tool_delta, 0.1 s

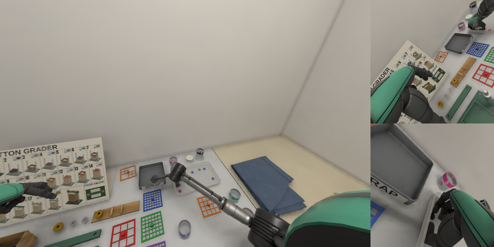R -36 617 452, 13 99 4, -21 -1 98, 11, tips 18 28 106, 17 65 107, 6 43 74, -10 40 66, -21 39 59. L -397 366 157, -1 100 1, -11 1 -99, 96, tips 15 12 123, 24 -105 124, 6 -106 125, -10 -40 66, -22 -39 60. Base. Camera 617, 1 48 88, 100 -2 0

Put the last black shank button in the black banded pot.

R500501499501500500501t500500500i500500500m500500500r500500500l500500500 L500499500t500500500i499500500r500500500l501500500
